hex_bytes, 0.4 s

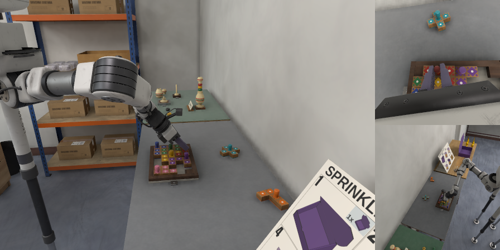R -18 455 930, 61 76 19, 31 -1 -95, 15. Base. Camera 507, 0 36 93, 100 1 0

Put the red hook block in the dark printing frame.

7CF7FF82E800800800C46800800800
